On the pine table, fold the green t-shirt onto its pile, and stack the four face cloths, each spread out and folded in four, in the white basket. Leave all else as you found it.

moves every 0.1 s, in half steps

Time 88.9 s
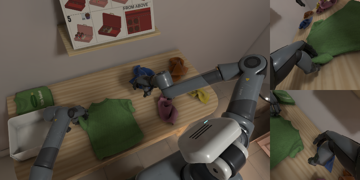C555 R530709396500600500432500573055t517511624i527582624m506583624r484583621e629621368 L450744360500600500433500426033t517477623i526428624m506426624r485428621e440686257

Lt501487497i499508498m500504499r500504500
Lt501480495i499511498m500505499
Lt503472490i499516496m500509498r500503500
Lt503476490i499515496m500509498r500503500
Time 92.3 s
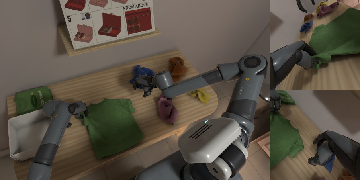C555 R530709396500600500432500573055t517511624i527582624m506583624r484583621e629621368 L453735363500600500430500428000t517453620i525439626m506440624r487446621e439683259

L510480506500504500500
L513484507500504500500
L514484508499506503500
L518486511498506504500
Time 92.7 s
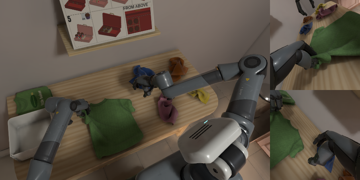C555 R530709396500600500432500573055t517511624i527582624m506583624r484583621e629621368 L455731364499600500428499431000t517453620i525439626m506441624r487447621e439682261

L522486515497506502500
L527486515497506502500
L527486515496508505500
L527488515496508505500
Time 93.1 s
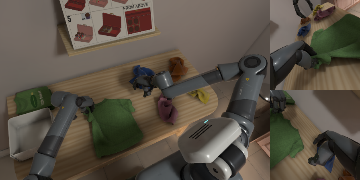C555 R530709396500600500432500573055t517511624i527582624m506583624r484583621e629621368 L461728367496600497424495435000t517453620i525439626m506441624r487447621e439682266

L528490516496508505500
L529494516497506506500
L527496515497506506500
L526498513495506507500
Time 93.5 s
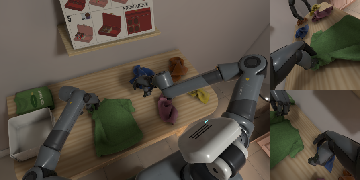C555 R530709396500600500432500573055t517511624i527582624m506583624r484583621e629621368 L466727371491599494422489439000t517453620i525439626m506441624r487447621e440681272

L523502512494506506500
L526508513494504506500
L526514513493504508500
L527516515494506510500
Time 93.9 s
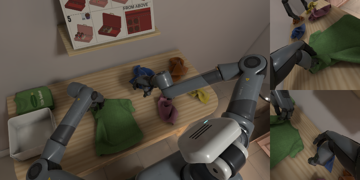C555 R530709396500600500432500573055t517511624i527582624m506583624r484583621e629621368 L472729373485598490420482443000t517453620i525439626m506441624r487447621e443681279

L527518515494504510500
L526520513493504508500
L526522513493504508500r500501500
L521520513496504509500
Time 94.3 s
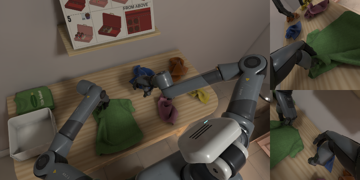C555 R530709396500600500432500573055t517511624i527582624m506583624r484583621e629621368 L477734376478597485420474446000t517453620i525439626m506441624r487447621e446682285

L519518510495504507500
L516514507497502506500
L512510505498502504500
L508506502499502503500
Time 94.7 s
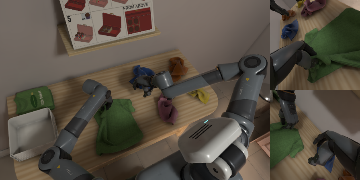C555 R530709396500600500432500573055t517511624i527582624m506583624r484583621e629621368 L480737378474595483420469448000t517453620i525439626m506441624r487447621e449682289

hold
L501498502500500500500
hold
L500500500
hold
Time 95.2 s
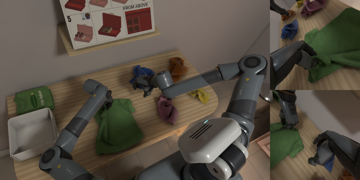C555 R530709396500600500432500573055t517511624i527582624m506583624r484583621e629621368 L480737378474595483420469448000t517453620i525439626m506441624r487447621e449682290

R499500494500498500500m500499500
R495502482500492500500
R492504470500486500500t500503500i500498500r500499500
R490506462500484500500t500507499i500496500m500499500
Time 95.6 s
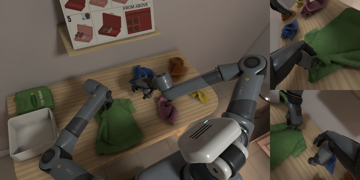C555 R529710392500600500427500568053t517512624i527581624m506582624r484582621e629622368 L480737378474595484420469448000t517453620i525439626m506441624r487447621e449682290

R490506458500482500500t500502500i500499500r500498500
R489506451500478500500t501507499i500496500m500497500
R488506450500476500500t500499500i500499500m500500501r500497500
R486508446500474500500t500504500i500497500m500499500r500498500
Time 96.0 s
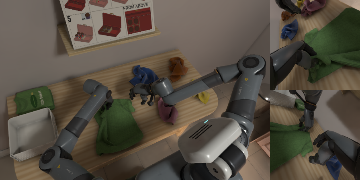C555 R527711382500600500416500555046t517517623i526578624m506580625r484580621e629622368 L480737378474595483420469448000t517453620i525439626m506441624r487447621e449682290

R484508443500474500500t500498500i500499500m500498500r500498500
R484510440498474501500e485498506
R483510441498474501500t500500501m500499500r500498500
R481510442500472500500t500505500i500498500
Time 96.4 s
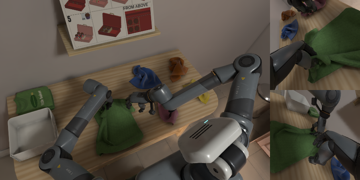C555 R523714369500600500407500537045t517517624i526577624m506579625r485578621e625622370 L480737378474595484420469448000t517453620i525439625m506441624r487447621e449682290

R479510443500472500500t500501500i500499500m500498500r500498500
R478510446500474500500t500504499i500497500
R477510451500474500500t500498500i500500501
R475510456498476501500i500500501
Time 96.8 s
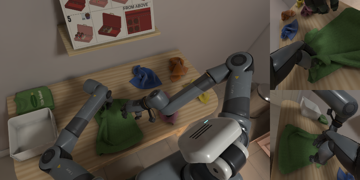C555 R518716357500600501402500518041t517519623i526576625m506577625r485577621e619624372 L480737378474595483420469448000t517453620i525439625m506441624r487447621e449682290

R475510459498478501500i500501500
R471512461500478500500
R468512460500478500500
R467514461500478500500e447500507
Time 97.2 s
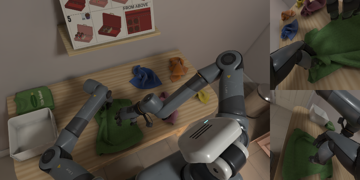C555 R511719349500600500400500501042t517518623i526576625m506577625r485577621e610625375 L480737378474595484420469448000t517453620i525440625m506441624r487447621e449682290

R462516462500478500500
R460516463500476500500
R459516461498476501500
R460516463498478501500
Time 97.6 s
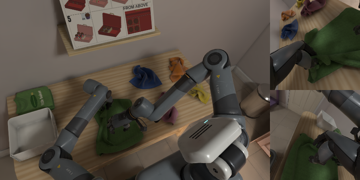C555 R502722340500600500401500484042t517518623i526576625m506577625r485577621e597625375 L480737378474595484420469448000t517453620i525440625m506441624r487447621e449682290

R460518463500478500500
R461518464501478502500
R462516466501480502500
R464516470500482500500
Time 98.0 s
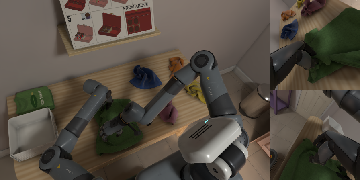C555 R494726333500600500405500468042t517518623i526576625m506577625r485577621e584627374 L480737378474595483420469448000t517453620i525440625m506441624r487447621e449682290

R467514470500482500500
R472512475498484501500
R477510479498488501500
R481508483500490500500
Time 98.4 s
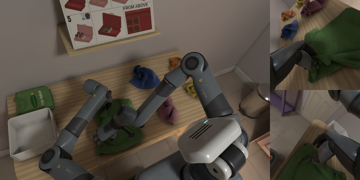C555 R488729327500600500409500458042t517518623i526576625m506577625r485577621e574627371 L480737378474595484420469448000t517453620i525440625m506441624r487447621e449682290

R487506489
R494502494 Lt505475486
hold
hold
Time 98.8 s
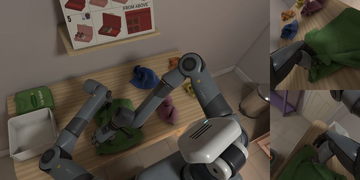C555 R487729326500600500410500457042t517518623i526576625m506577625r485577621e571627370 L480737378474595484420469448000t517453620i525440625m506441624r487447621e449682290

hold
hold
R500500500500498500500
hold
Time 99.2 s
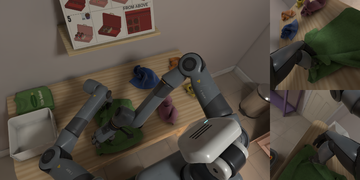C555 R487729326500600500410500456042t517518623i526576625m506577625r485577621e571627370 L480737378474595484420469448000t517453620i525440625m506441624r487447621e449682290

hold
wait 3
R498506497
R497512495
R496516493
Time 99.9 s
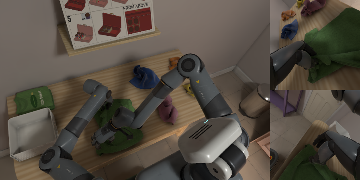C555 R486731326500600500410500456042t517518623i526576625m506577625r485577621e571628370 L480737378474595484420469448000t517453620i525440625m506441624r487447621e449682290

R493520492
R492524491
R492526491
R493524488501500502500
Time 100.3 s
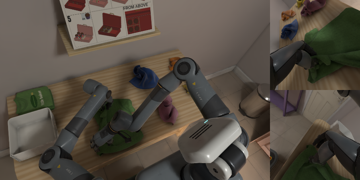C555 R485736324500600500410500456042t517518623i526576625m506577625r485577621e569634370 L480737378474595484420469448000t517453620i525440625m506441624r487447621e449682290

R493524488
R494524490
R493520492
R494516494
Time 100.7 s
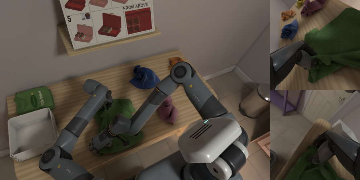C555 R483741322500600500410500456042t517518623i526576625m506577625r485577621e567641371 L480737378474595484420469448000t517453620i525440625m506441624r487447621e449682290

R497512495
R498506497
hold
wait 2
R500502500
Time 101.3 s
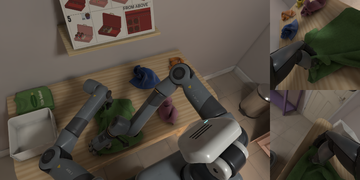C555 R483742321500600500410500456042t517518623i526576625m506577625r485577621e567643371 L480737378474595484420469448000t517453620i525440625m506441624r487447621e449682290

hold
R500504500
R500506500
R502506499
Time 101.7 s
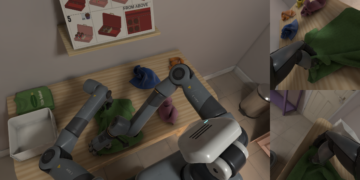C555 R483743321500600500410500456042t517518623i526576625m506577625r485577621e567644371 L480737378474595484420469448000t517453620i525440625m506441624r487447621e449682290

R502504499
R500504500
R500506500
R500506500
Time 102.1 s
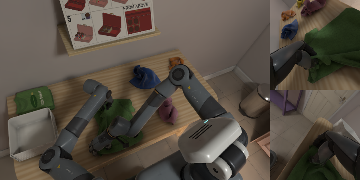C555 R483744321500600500410500456042t517518623i526576625m506577625r485577621e567645371 L480737378474595484420469448000t517453620i525440625m506441624r487447621e449682290

R500506500
Rt500502500i500499500r500496500
R502506499t500509499i500495499m500498499r501494500
Rt501516497i499491498m500496499
